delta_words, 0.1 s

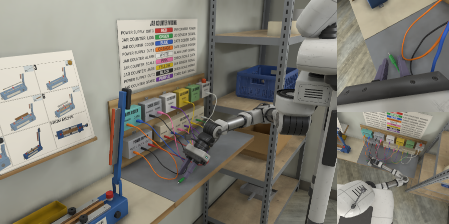R 58 622 1050, -57 71 -40, -57 1 82, 26. Base. Camera 654, 0 32 95, 100 1 0

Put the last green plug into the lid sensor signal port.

R left 8 down 14 near 6 tipaway 0 B500500500
